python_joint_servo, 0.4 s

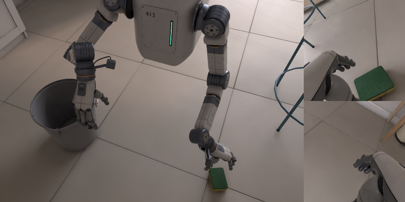R joints 35 31 -28 125 41 -102 51, 415 -92 399, -13 23 -96, 99 4 -13, 85, tips 15 -3 124, 21 97 125, 4 97 125, -12 98 122, -28 98 106. L joints -7 13 -2 85 -23 -89 124, 293 359 89, 15 7 -99, 44 -90 1, 90, tips 15 6 125, 21 -98 127, 4 -100 125, -12 -101 122, -28 -100 104. Torso joints 17. Camera 796 273 1079, -58 -25 -78, -39 92 -1
right.servo_j([0.616, 0.549, -0.496, 2.184, 0.724, -1.781, 0.896])
right.gripper.move(0.085)
right.move_thumb(0.015, -0.003, 0.124)
right.move_index(0.021, 0.097, 0.125)
right.move_middle(0.004, 0.097, 0.125)
right.move_ring(-0.012, 0.098, 0.122)
right.move_little(-0.028, 0.098, 0.106)
left.servo_j([-0.128, 0.230, -0.035, 1.490, -0.404, -1.551, 2.172])
left.gripper.move(0.090)
left.move_thumb(0.015, 0.006, 0.125)
left.move_index(0.021, -0.098, 0.127)
left.move_middle(0.004, -0.100, 0.125)
left.move_ring(-0.012, -0.101, 0.122)
left.move_little(-0.028, -0.100, 0.104)
torso.move(0.017)

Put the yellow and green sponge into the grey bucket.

right.servo_j([0.613, 0.549, -0.497, 2.183, 0.722, -1.778, 0.895])
right.move_index(0.021, 0.096, 0.125)
right.move_ring(-0.012, 0.097, 0.122)
left.servo_j([-0.048, 0.203, -0.048, 1.217, -0.439, -1.375, 2.265])
left.gripper.move(0.077)
left.move_thumb(0.015, -0.004, 0.126)
left.move_index(0.021, -0.092, 0.126)
left.move_middle(0.004, -0.095, 0.125)
left.move_ring(-0.012, -0.094, 0.122)
left.move_little(-0.027, -0.096, 0.107)
